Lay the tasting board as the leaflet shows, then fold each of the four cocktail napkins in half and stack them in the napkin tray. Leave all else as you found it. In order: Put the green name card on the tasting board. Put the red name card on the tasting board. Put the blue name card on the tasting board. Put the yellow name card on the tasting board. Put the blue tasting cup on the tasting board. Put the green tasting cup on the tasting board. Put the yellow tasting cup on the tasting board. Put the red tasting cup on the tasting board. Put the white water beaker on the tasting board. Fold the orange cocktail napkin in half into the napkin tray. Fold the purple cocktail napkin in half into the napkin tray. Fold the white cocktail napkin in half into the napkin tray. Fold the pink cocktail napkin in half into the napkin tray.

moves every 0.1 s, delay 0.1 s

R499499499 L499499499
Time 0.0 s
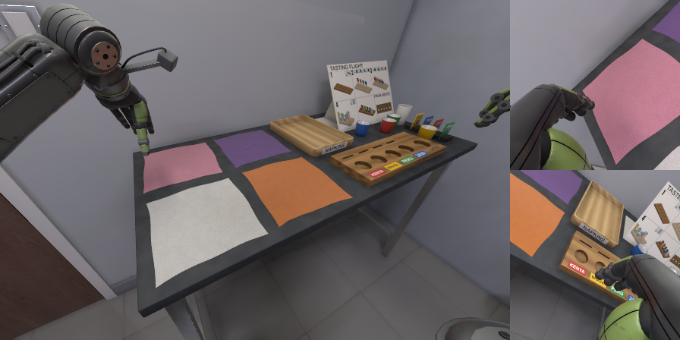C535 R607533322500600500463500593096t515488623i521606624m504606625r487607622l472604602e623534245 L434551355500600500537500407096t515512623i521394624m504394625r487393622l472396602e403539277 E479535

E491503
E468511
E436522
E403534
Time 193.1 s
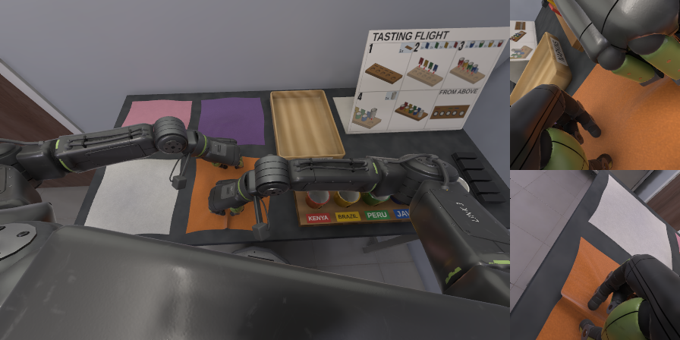C560 R479631290498600500400498501000t516539621i517556622m506543573r490540565l478539558e580586292 L479631328503596526400503502006t515468623i516438624m506457573r490460565l479461558e385575291 E510560

Rt499488504i498511504 Lt499506501i499495501
Rt499494501 L500500499t500505501
Rt500497501i500499500 Lt500501501i500502500
Ri500498500 Lt501496500i501505499r500500499l500500499
Lt502486496i502514496m500500497r500500497l500500498
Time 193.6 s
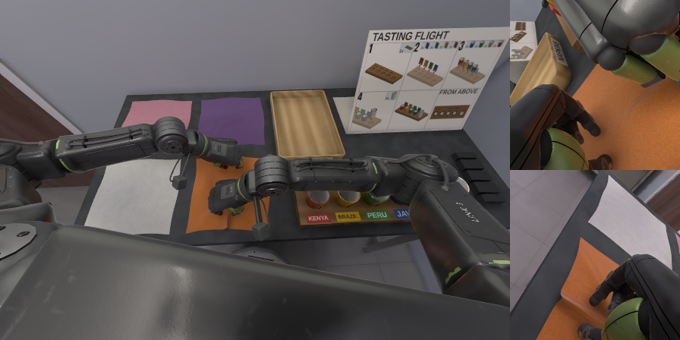C560 R479631290497600500400497501011t515529624i515567625m506543574r490540566l478539560e580586292 L479631328503596526400503502012t515472624i515434625m506457574r490460566l479461560e385575291 E510560

Lt502477492i503522492l500500497
Rt500500501i500497500 Lt500502501i499498502m500500501r500500501l500500501
Rt500504499i500494498l501500499 Lt499506503i499493503m500500502
Rt501513497i502486496m500500497r500500497l501500498 Lt499509503i498492503m500500502
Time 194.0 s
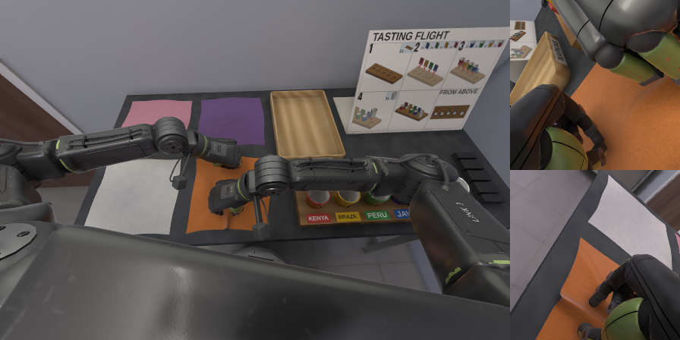C560 R479631290498600500400498501009t515530624i515565626m506543574r490540566l478539560e580586292 L479632328503596526400503502000t515462622i516444624m506457573r490460565l479461558e385575291 E510560

Rt502523492i503479492l501500497 Lt500505502
Rt503529487i505474488m500500497r500500497 Lt500505502
Rt500496501i499506502m500500502r500500502l500500502 Lt500505502
Rt500504499i500498500m500500501r500500501l500500501 Lt500506501
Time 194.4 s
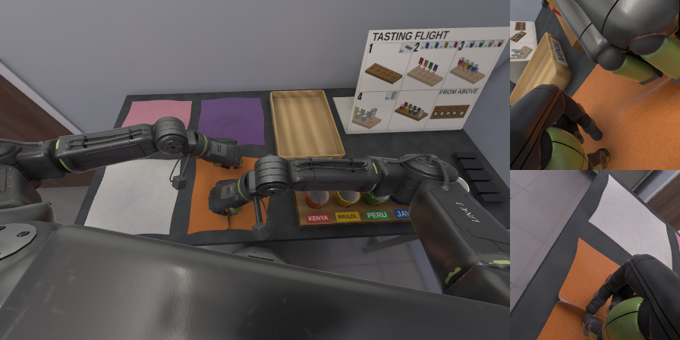C560 R479631290498600500400498501000t516540622i517554622m506543571r490540563l479539557e580586292 L479631328503596526400503502003t515465624i515439625m506457574r490460566l479461560e385575291 E510560

Rt501511496i501491497m500500497r500501498l500501498 Lt500506501
Rt501512496i502489496m500500497r500500497l501500497 Lt500500501i500502501
Rt503523490i504478490m500500497r500500497l501500498 Lt500497501i500503501
Rt504530484i506471483m500500497r500500497l500500498 Lt500496500i500505500
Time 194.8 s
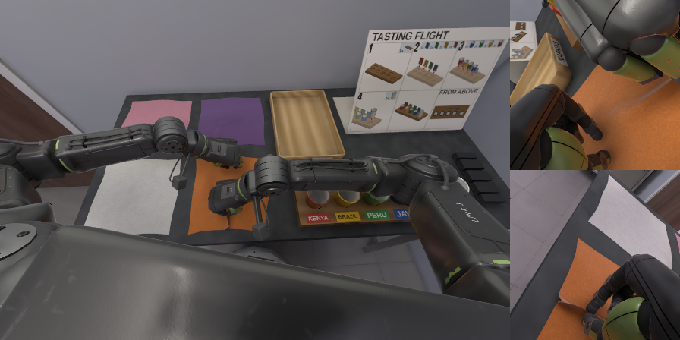C560 R479631290497600500400498501000t516541622i517555623m507543569r490540562l479539556e580586292 L479631328503596526400503502002t515466625i515440626m506457574r490460566l479461560e385575291 E510560

Rt504531483i506470482l500500498 Lt500494500i501507500
Rt504532483i506469482m500500497r500500497l500500498 Lt501494500i501507500
Rt504532482m500500497r500501497l500501498 Lt501493500i501507499
Ri506468481m500500497 Lt500491499i501507498
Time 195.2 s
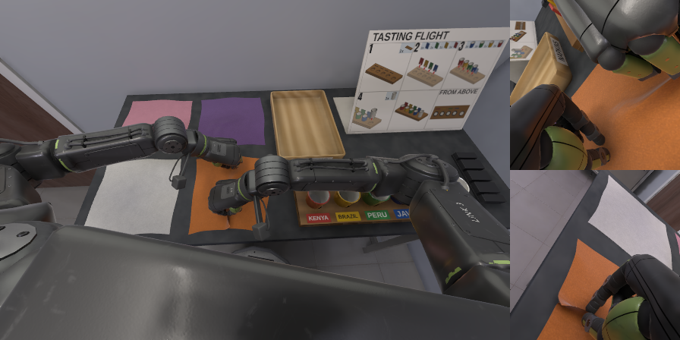C560 R479631290497600500400497501000t516541622i517554624m507544566r490540558l479540553e580586292 L479631329503596526400502502000t515463626i517448626m506457574r490460566l479461560e385575291 E510560

Rt505533482m500501498l500501498 Lt501491499
Rm500501498r499501499l500501499 Lt500491498i500502499
Ri507468480l500501499 Lt502483494i502514495m500500499r500500499l500500499
Rr499501499 Lt501496498i500501500m500500498r500499498l500500498
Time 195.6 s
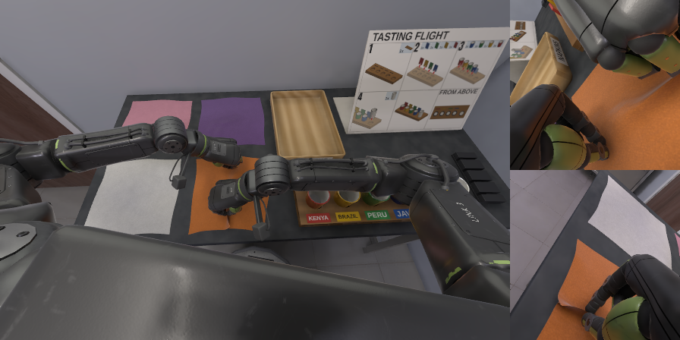C560 R479631290497600500400497501000t516541622i517555624m507545563r490542557l478541551e580586292 L479631329503596526400502502000t514459626i517449626m506457574r490460566l479461559e385575291 E510560

Rr500501499 Lt503476489i504522490m500500497r500500497l501500497
Rt505533481 Lt501493497i501504498m500500497r500500497
Lt503477491i504520490m500500497r500500497l501499497
Lt505467486i506530484m500500497r500500497
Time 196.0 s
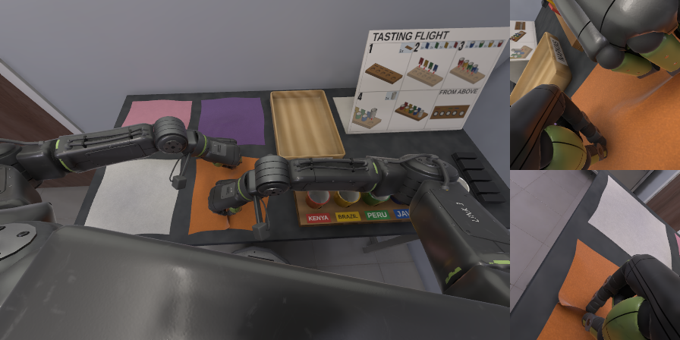C560 R479631290497600500400497501000t515541622i516555624m507545563r490542556l478542551e580586292 L479631329503596526400502502000t513459625i517450625m506457570r491460562l479461556e385575291 E510560

Rr500501500 Lt507457477i508539474m500500497r500500497l500500498
R501499499 L502498499i509538474m500500497r500500497l500500498
R501498499 L503496499
R501496499 L503495499500500500500t510478488i503515489m500501500r499500499
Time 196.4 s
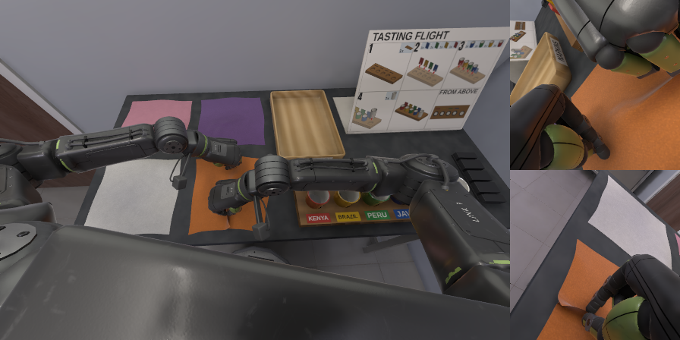C560 R479631290498600500400498501000t515541622i516554624m507545563r490543556l478542551e580586292 L480631328503596526400503502000t508446620i520467617m506455567r491460559l479460553e385575291 E510560

R501495499 L501495499t508510502i498485505m500500502r499500503l500500502
R501495499 L501496499t503540505i495453509m500502505r500501504l500501505
R501494499 Lt502547504i495449507m500501505r500501504l500501505
L501498499t503541503m500501505r500500502
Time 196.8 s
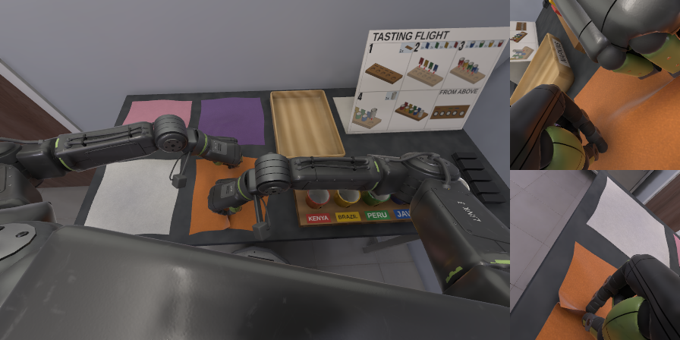C560 R479629290498600500400498501000t515541622i516554624m507545563r490543556l478542551e580585293 L480630328503597526400502502017t510475625i516430626m506456571r490461563l479461557e385575291 E510560

Lt505520500i499481499m500500502r500500502l500500502
R500499499 Li500494499m500500502
Lm500500501r500500502
Lr500499501
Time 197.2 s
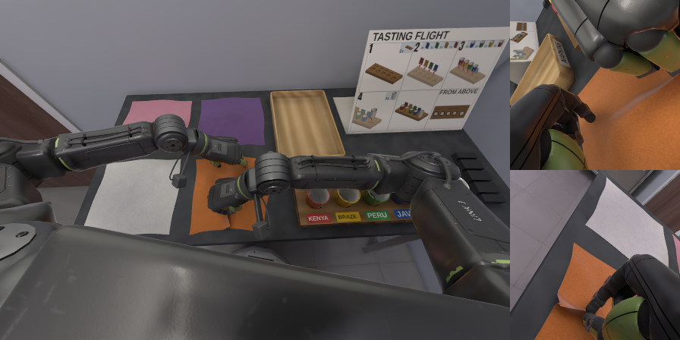C560 R479629290498600500400498501000t515541622i516554624m507545563r490543556l478542551e580585293 L480630328503596526400503502047t515495625i515412625m506456574r490461565l478461559e385575291 E510560

Lr500499501
hold
L501502498
L501506497
L501506497
hold
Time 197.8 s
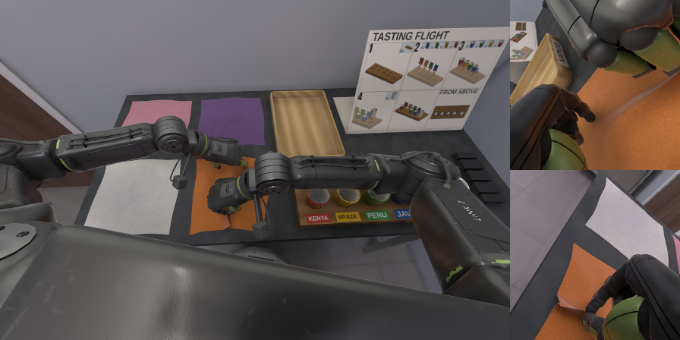C560 R479629290498600500400498501000t515541622i516554624m507545563r490543556l478542551e580585293 L480631328503596526400503502047t515496625i515411625m506456574r490460566l478461559e386576291 E510560

hold
Li500501500
Lt501497500i500505500
Lt501489500i501514500m500500498r500500498l501500498
Lt502477498i502524498m500500497r500500497
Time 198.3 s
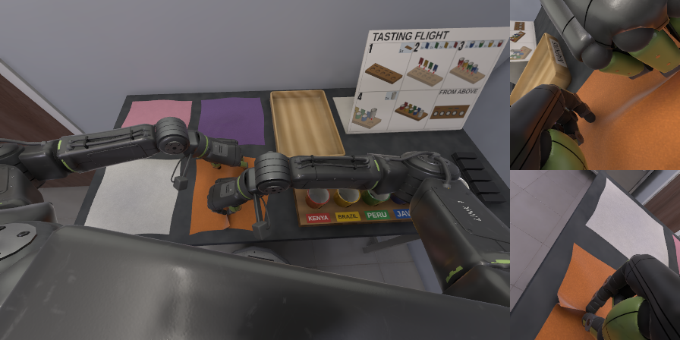C560 R479629290498600500400498501000t515541622i516554624m507545563r490543556l478542551e580585293 L480631328502596526400502502045t514496625i515415625m506456574r490460566l478461559e386576292 E510560

Lt501497500i500497500m500501500r500500499l501500500
Lt501498500i499490501m500500502r500500502l500500502
Lt502503500i499487501
Lt503502500
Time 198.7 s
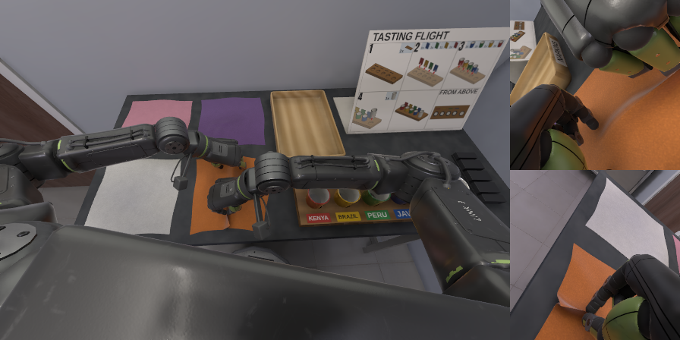C560 R479629290498600500400498501000t515541622i516554624m507545563r490543556l478542551e580585293 L480631328502596526400502502037t514489624i515417626m506457574r490460565l479461559e386576292 E510560

Lt503502500
hold
Lt502500501i500501500
Lt501496500i500503500
Lt502489499i501509499m500500498r500500498l500500498
Lt503478497i502519497m500500497r500500497
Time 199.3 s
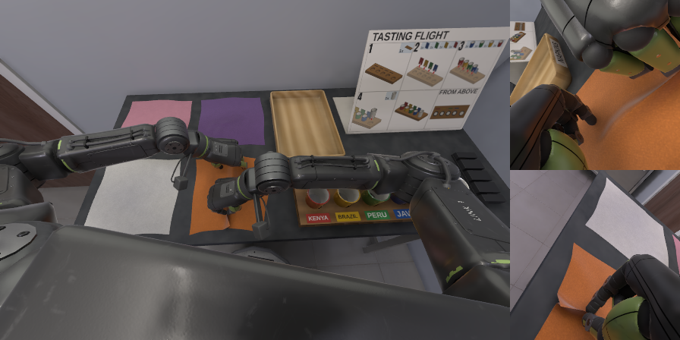C560 R479629290498600500400498501000t515541622i516554624m507545563r490543556l478542551e580585293 L480631328503596526400502502037t514489624i515418626m506456574r490460566l479461560e386576291 E510560

Lt504466493i503529493m500500497l501500497
Lt501502501i499495501m500500502r500500502l500500501
Lt500516503m500500502r500500502
Lt499523504m500500502l500500502
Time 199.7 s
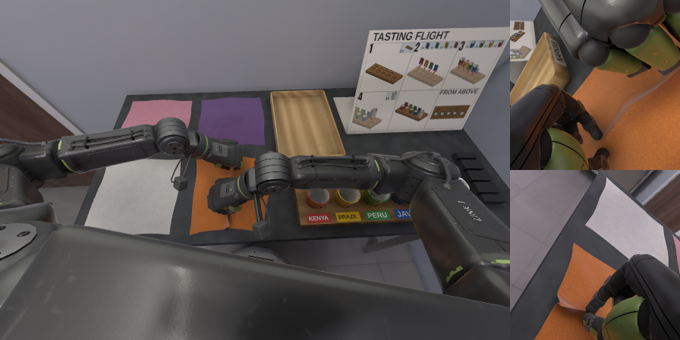C560 R479629290498600500400498501000t515541622i516554624m507545563r490543556l478542551e580585293 L480631328503596526400503502010t516469622i516433624m506456573r490460565l479461558e386576291 E510560

Lt500519501i499493500m500500501r500500501
Lt501516500i500498500
Lt501513500
Lt502510500
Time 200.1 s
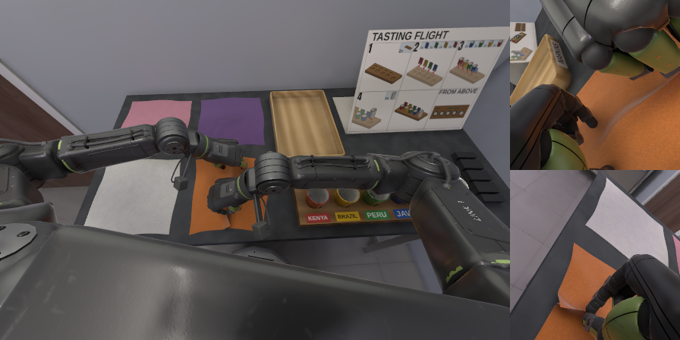C560 R479629290498600500400498501000t515541622i516554624m507545563r490543556l478542551e580585293 L480631328503596526400503502033t514486624i515420625m506456574r490460566l479461559e386576291 E510560

Lt502505501i500502500
Lt502495500i500505499m500500499
Lt502484499i501513498m500500497r500499498l500500498
Lt503474496i502521496r500500497l501500497
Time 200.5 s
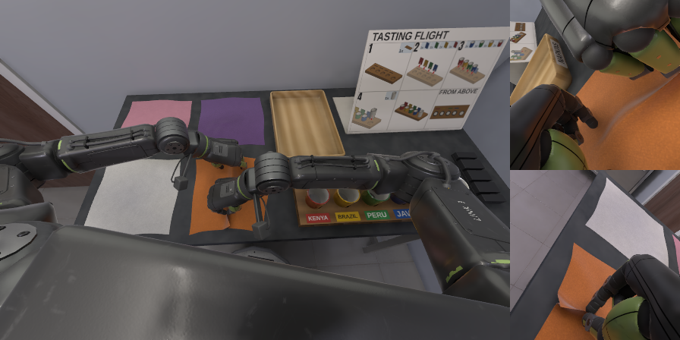C560 R479629290498600500400498501000t515541622i516554624m507545563r490543556l478542551e580585293 L480631328503596526400502502032t514487624i515424625m506456574r490460566l479461559e385576291 E510560

Lt502498500i500498501m500500501r500500501l500500501
Lt502504501r500500502l500500502
Lt501511502
Lt501510501
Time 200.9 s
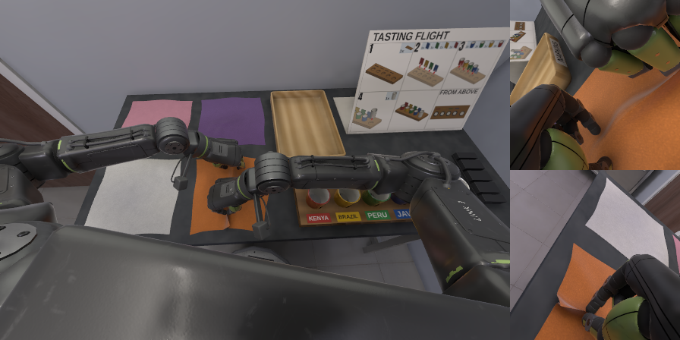C560 R479629290498600500400498501000t515541622i516554624m507545563r490543556l478542551e580585293 L480631328503596526400503502020t514476623i516426625m506456574r490460566l479461560e386576291 E510560

Lt501511501
Lt502511501
Lt502508501i499501500
hold
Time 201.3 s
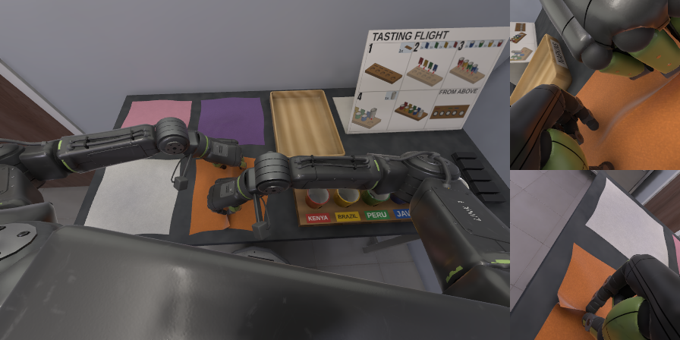C560 R479629290498600500400498501000t515541622i516554624m507545563r490543556l478542551e580585293 L480631328503596526400503502025t514481624i515425626m506456574r490460566l479461560e386576291 E510560

Lt502504501i500502500
Lt502497500i501505499r500500499
Lt501490499i501511498m500500497r500500497l500500498
Lt502480496i502519496l501500497
Lt503471492i503525492m500500497r500500497
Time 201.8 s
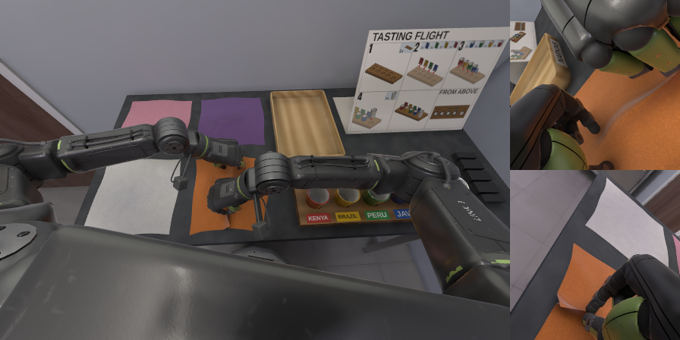C560 R479629290498600500400498501000t515541622i516554624m507545563r490543556l478542551e580585293 L480631328503596526400502502013t514475624i516436624m506456572r490460564l479461558e386576291 E510560

Lt503478494i502516495m500500497r500500497l501499497
Lt500513503i498484504m500500502r500500502l500500502
Lt499519504i497480505m500501503r500500502l500500502
Lt499521504i497479504r499500503l500501502
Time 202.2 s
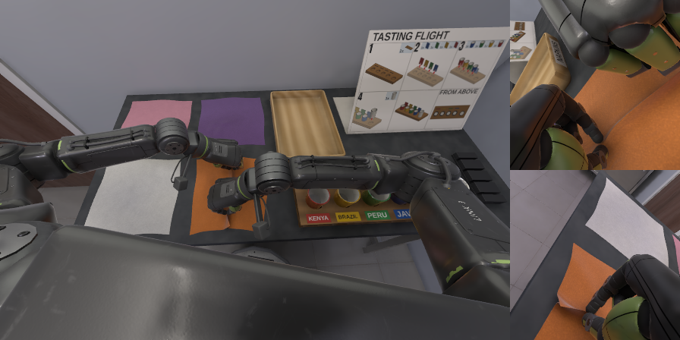C560 R479629290498600500400498501000t515541622i516554624m507545563r490543556l478542551e580585293 L480631328503596526400503502007t515468622i516435625m506457572r491460564l479461558e386576291 E510560

Lt500516503i499490502m500500502r499500502l500500502
Lt501513502i500499500
Lt501502501i501503499r500500501l500500501
Lt501492499i501509498m500500499r500500499l500500499
